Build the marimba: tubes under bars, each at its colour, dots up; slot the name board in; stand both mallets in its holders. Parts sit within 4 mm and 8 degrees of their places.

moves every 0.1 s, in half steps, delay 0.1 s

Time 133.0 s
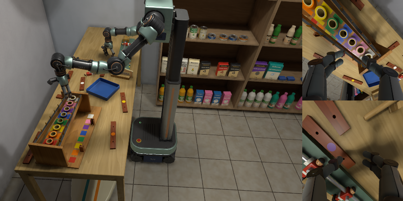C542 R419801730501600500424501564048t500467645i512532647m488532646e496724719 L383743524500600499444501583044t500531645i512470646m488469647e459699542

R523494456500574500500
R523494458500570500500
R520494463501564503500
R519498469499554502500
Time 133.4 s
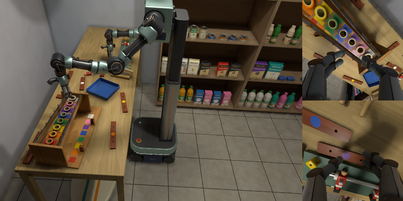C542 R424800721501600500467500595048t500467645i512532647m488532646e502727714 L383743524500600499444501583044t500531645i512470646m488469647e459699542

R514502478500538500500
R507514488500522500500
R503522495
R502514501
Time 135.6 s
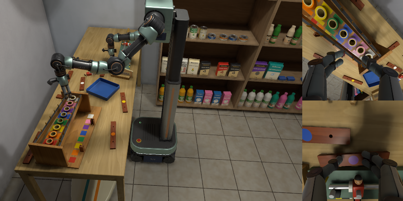C542 R426808718500600500498500600047t500466646i512530647m488530646e503728710 L383743524500600499444501583044t500531645i512470646m488469647e459699542

R495504552t500501500
R495504552t500502499i500502500m500503500
R495502552i500501500
R494502554
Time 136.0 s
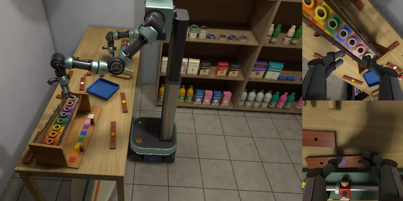C542 R424808728500600500498500600048t500466646i512532647m488530646e500726716 L383743524500600499444501583044t500531645i512470646m488469647e459699542

R492502550m500504501
R490502549m500505501
R482502542t500501500
R474500532m500499500
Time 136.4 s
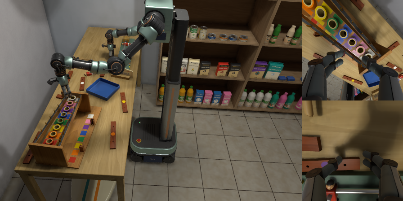C542 R422809738500600500498500600049t500466645i512532647m488534647e496723722 L383743524500600499444501583044t500531645i512470646m488469647e459699542

R466498518
R460500506
R465500497t500499500
R475500496500502500500
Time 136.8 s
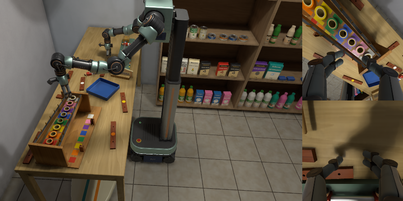C542 R413809741500600500498500600048t500468645i512532647m488532647e486720722 L383743525500600499444501583044t500531645i512470646m488469647e459699542

R488500501
hold
hold
hold
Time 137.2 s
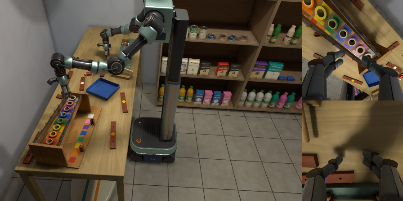C542 R411810741500600500499500600049t500467645i512532647m488532647e481718721 L383743524500600499444501583044t500531645i512470646m488469647e459699542

R503482499
R503466499500498500500
R504464500500488500500
R506474501500476500500
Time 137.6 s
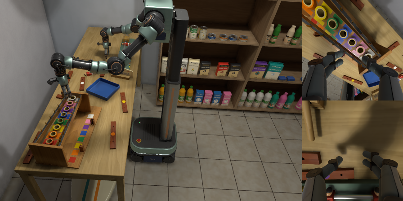C542 R411805741500600500497500600049t500467645i512532647m488532647e483718721 L383743524500600499444501583044t500531645i512470646m488469647e459699542

R508484502500458500500
R505492503500442500500
R504494505500432500500
R504492505500426500500
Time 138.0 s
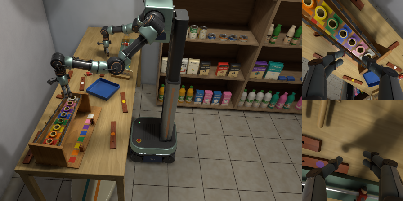C542 R412803741500600500463500593049t500467645i512532647m488532647e486719723 L383743524500600499444501583044t500531645i512470646m488469647e459699542

R507492504500426500500
R507492504500426500500
R505492503500428500500
R504494505500426500500
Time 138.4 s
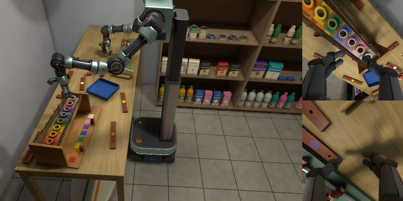C542 R412801742500600500420500560049t500467645i512532647m488532647e487719724 L383743524500600499444501583044t500531645i512470646m488469647e459699542

R504494505500428500500
R505492503500436500500
R505496503500448500500
R503502504500460500500
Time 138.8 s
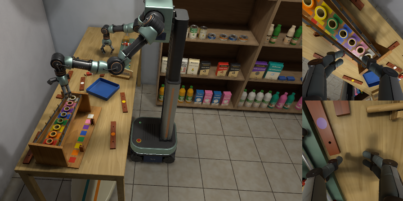C542 R413800743500600500402500518049t500467645i512532647m488532647e488719724 L383743524500600499444501583044t500531645i512470646m488469647e459699542

R502512501500478500500
R500518500500492500500
R502514501500498500500
R503504499
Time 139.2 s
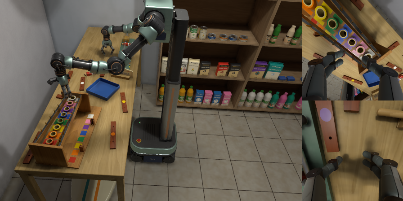C542 R413803743500600500400500498049t500467645i512532647m488532647e487719724 L383743524500600499444501583044t500531645i512470646m488469647e459699542

hold
hold
hold
R502498501
hold
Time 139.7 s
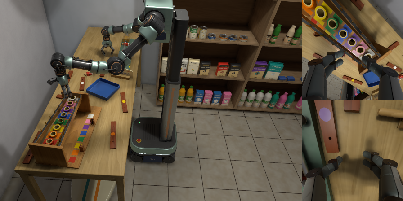C542 R413804743500600500400500498049t500467645i512532647m488532647e486719724 L383743524500600499444501583044t500531645i512470646m488469647e459699542

hold
R504494493500512500500
R508490484500526500500
R515490472500544500500
R520490463500558500500
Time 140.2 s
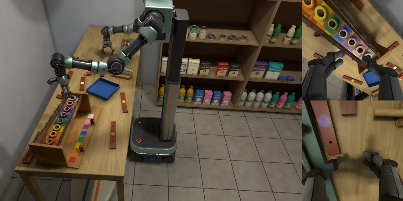C542 R414803741500600500401500511049t500467645i512532647m488532647e488720723 L383743524500600499444501583044t500531645i512470646m488469647e459699542

R523492456498568499500
R525492452500574500500
R524492454500574500500
R523494456500574500500
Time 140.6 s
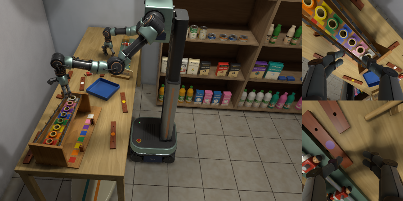C542 R419801732500600500419500559049t500467645i512532647m488532647e494723720 L383743524500600499444501583044t500531645i512470646m488469647e459699542

R523494456500574500500
R523494456500574500500
R523494458500570500500
R520494463500564500500
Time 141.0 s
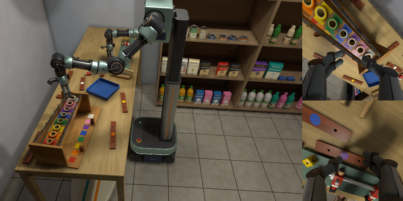C542 R423800723500600500456500590049t500467645i512532647m488532647e501727715 L383743524500600499444501583044t500531645i512470646m488469647e459699542

R517498468499554502500
R513502480499540502500
R508514489500522500500
R503520495500508500500
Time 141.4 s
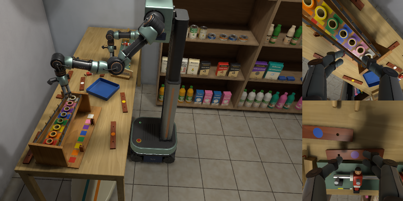C542 R426800716499600500497500600049t500467645i512532647m488532647e505728711 L383743524500600499444501583044t500531645i512470646m488469647e459699542

R501516498
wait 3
R504498502
hold
hold
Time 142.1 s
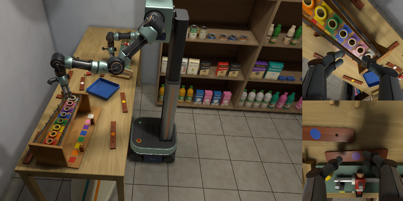C542 R426803715500600500498500600049t500467645i512532647m488532647e505728710 L383743524500600499444501583044t500531645i512470646m488469647e459699542

hold
R502512501
R503526499
R501526498
R501520498
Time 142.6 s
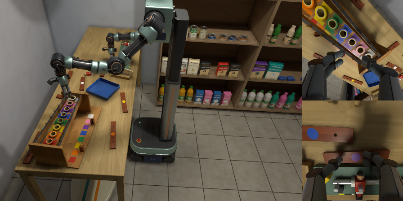C542 R426806715500600500498500600049t500467645i512532647m488532647e504728710 L383743524500600499444501583044t500531645i512470646m488469647e459699542

R502510501
R503504499500500500500
hold
hold
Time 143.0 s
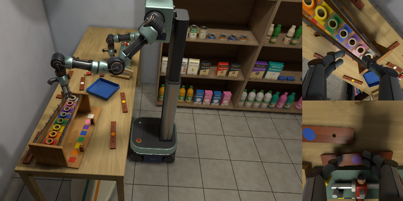C542 R426808715499600501498499600048t500467645i512532647m488532647e503728709 L383743524500600499444501583044t500531645i512470646m488469647e459699542

R503504504i500499500
R501504514
R499502527
R497502539
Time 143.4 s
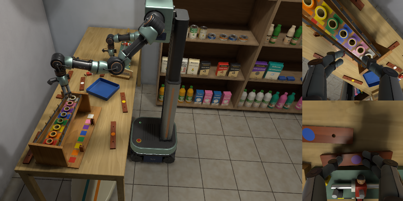C542 R426808716500600501498499600047t500467645i512530646m488531646e503728709 L383743524500600499444501583044t500531645i512470646m488469647e459699542

R497502544t500501500i500502500
R494502549i500503500
R495502552i500502500m500503501
R495502552m500504501
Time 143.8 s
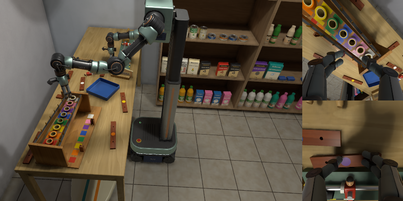C542 R425808724500600500498500600047t500466645i512531646m488529646e501727715 L383743524500600499444501583044t500531645i512470646m488469647e459699542

R492502553m500505501
R491502552m500506501
R490502549m500507501
R483502541
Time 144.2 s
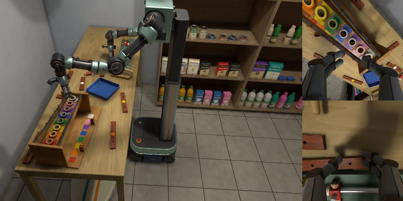C542 R423808733500600500498500600047t500467645i512532646m488529646e497724721 L383743524500600499444501583044t500531645i512470646m488469647e459699542

R473502533m500499500
R464498517
R460498506
R467500498
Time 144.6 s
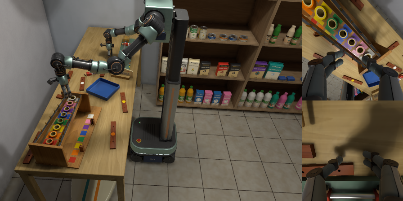C542 R417809742500600500498500600049t500467645i512532646m488534647e488721722 L383743525500600499444501583044t500531645i512470646m488469647e459699542

R477500497
R489500499
hold
hold
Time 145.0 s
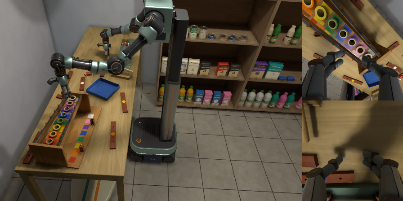C542 R411810741500600500498500600048t500467645i512532646m488533647e481718721 L383743524500600499444501583044t500531645i512470646m488469647e459699542

hold
R502482501
R502466501
R504466500500490500500
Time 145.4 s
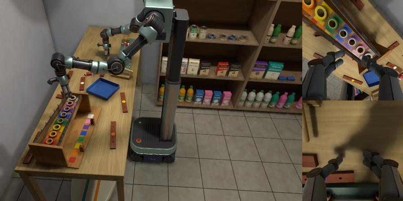C542 R411808741500600500498500600048t500467645i512532646m488533647e481718721 L383743524500600499444501583044t500531645i512470646m488469647e459699542

R506474501500476500500
R505484503500458500500
R505490503500442500500
R505492503500432500500
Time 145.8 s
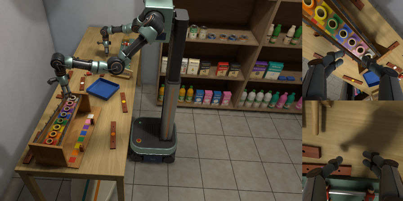C542 R411803742500600500481500598048t500467645i512532646m488533647e485719723 L383743524500600499444501583044t500531645i512470646m488469647e459699542

R505492503500428500500
R507492504500426500500
R506492506500428500500
R506492506500426500500
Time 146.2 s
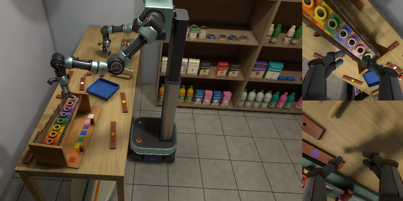C542 R412802742500600500434500575048t500467645i512532646m488533647e486719723 L383743524500600499444501583044t500531645i512470646m488469647e459699542

R504494505500426500500
R505494503500428500500
R505492503500434500500
R505496503500448500500
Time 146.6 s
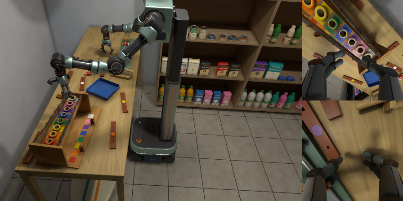C542 R413801743500600500404500529048t500467645i512532646m488533647e487719724 L383743524500600499444501583044t500531645i512470646m488469647e459699542

R503502504500460500500
R501512503500478500500
R500518500500492500500
R500514500500498500500
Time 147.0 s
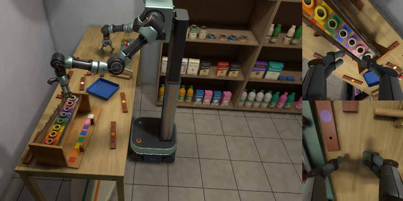C542 R413801744500600500400500500048t500467645i512532646m488533647e487719725 L383743524500600499444501583044t500531645i512470646m488469647e459699542

hold
hold
hold
R504498500
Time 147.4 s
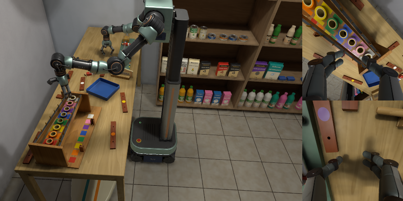C542 R412804744500600500400500499048t500467645i512532646m488533647e486719724 L383743524500600499444501583044t500531645i512470646m488469647e459699542

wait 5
R503498499
hold
hold
R506494492500512500500
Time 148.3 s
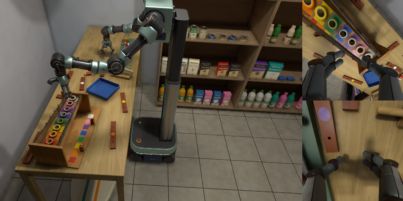C542 R413804744500600500400500499048t500467645i512532646m488533647e486719724 L383743524500600499444501583044t500531645i512470646m488469647e459699542

R509490482501526498500
R515490472501542498500
R520490463500558500500
R523492456500566500500
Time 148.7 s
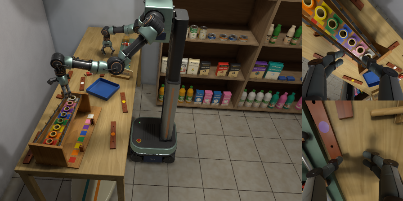C542 R415802739501600501403501523048t500467645i512532646m488533647e489720723 L383743524500600499444501583044t500531645i512470646m488469647e459699542

R524492454500572500500
R525492452500574500500
R524494454500572500500
R524494454500574500500
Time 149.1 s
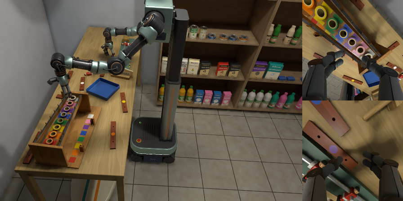C542 R420801729501600500428500569048t500467645i512532646m488533647e496724719 L383743524500600499444501583044t500531645i512470646m488469647e459699542

R523494456500574500500
R523492458500572500500
R520494463500564500500
R519498469500554500500
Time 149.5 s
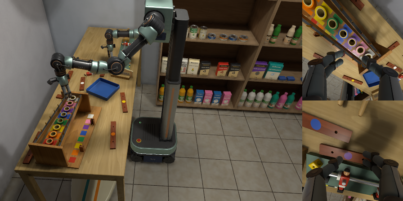C542 R424799720501600500473500596048t500467645i512532646m488533647e502727714 L383743524500600499444501583044t500531645i512470646m488469647e459699542

R514504478499540502500
R509514487499522502500
R504520497
R500514500
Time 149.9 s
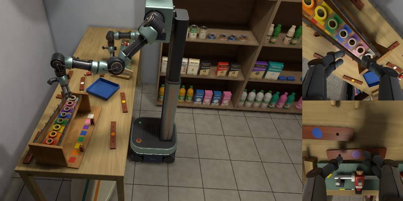C542 R427802715500600500498500600048t500467645i512532646m488533647e505728711 L383743524500600499444501583044t500531645i512470646m488469647e459699542

R500504500500500500500
hold
hold
hold
R502512501
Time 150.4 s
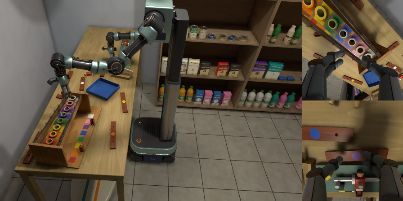C542 R426803715500600500498500600048t500467645i512532646m488533647e505728710 L383743524500600499444501583044t500531645i512470646m488469647e459699542

R502526501
R500526500
R502520501
R502510501
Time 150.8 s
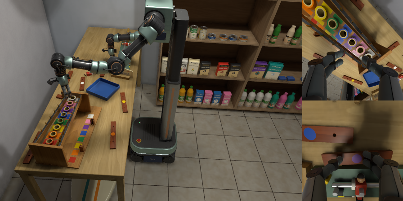C542 R426808715500600500498500600048t500467645i512532646m488532647e503728709 L383743524500600499444501583044t500531645i512470646m488469647e459699542

hold
hold
hold
R503504504
R502504513i500500501
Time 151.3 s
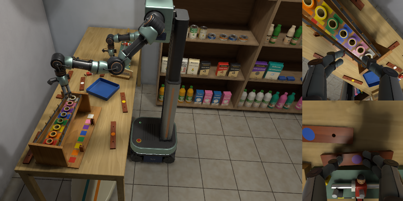C542 R426808715500600500498500600048t500467645i512532646m488532646e503728709 L383743524500600499444501583044t500531645i512470646m488469647e459699542

R499502527
R497502539t500500501m500501501
R496502546
R496502550i500504501m500502501
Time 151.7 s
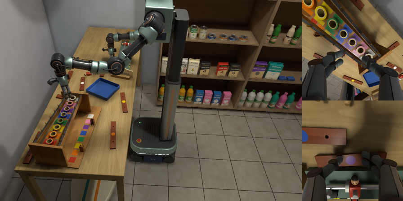C542 R425808721500600500498500600046t500467646i512530646m488530646e502728712 L383743524500600499444501583044t500531645i512470646m488469647e459699542

R495502552t500501500m500503501
R493502551i500501500
R492502553t500502499m500504501
R492502553i500499499m500505501
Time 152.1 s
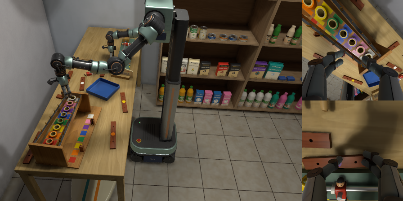C542 R423808731500600500498500600048t500466646i512533647m488529646e499725718 L383743524500600499444501583044t500531645i512470646m488469647e459699542

R489502551
R482502542m500506501
R473500533m500500499
R466498518
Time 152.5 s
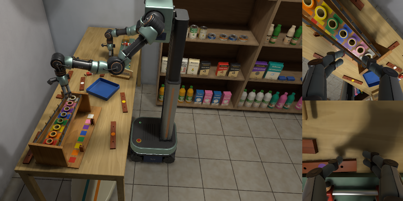C542 R420809740500600499498501600048t500467645i512531646m488534647e493722723 L383743524500600499444501583044t500531645i512470646m488469647e459699542

R461498504502500501500t500499500
R465500497m500499500
R474500498
R488500501
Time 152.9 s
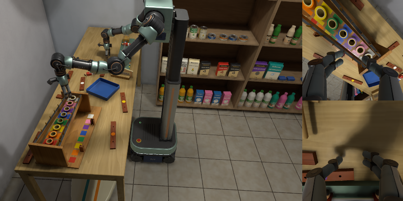C542 R412809741500600500498500600048t500467645i512531646m488532646e483719721 L383743524500600499444501583044t500531645i512470646m488469647e459699542

hold
hold
hold
R503480499
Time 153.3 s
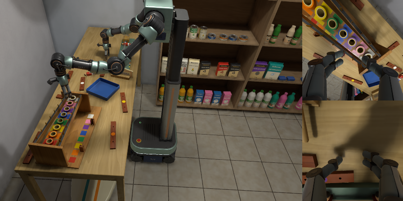C542 R411809742500600500498500600048t500467645i512531646m488532646e481718721 L383743524500600499444501583044t500531645i512470646m488469647e459699542

R503466499500498500500
R504466500500490500500
R506474501500478500500
R507484504500458500500
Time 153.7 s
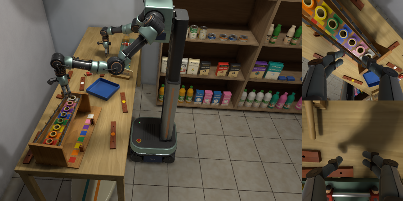C542 R411804741500600500493500600048t500467645i512531646m488532646e484719722 L383743524500600499444501583044t500531645i512470646m488469647e459699542

R505492503500442500500
R505492503500432500500
R504492505500428500500
R504492505498426499500
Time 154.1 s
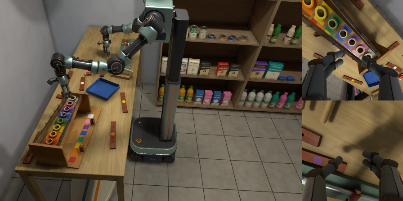C542 R412802742500600501450499587048t500467645i512531646m488532646e486719723 L383743524500600499444501583044t500531645i512470646m488469647e459699542

R507492504498428499500
R506492506500426500500
R506494506500426500500
R505494503500430500500
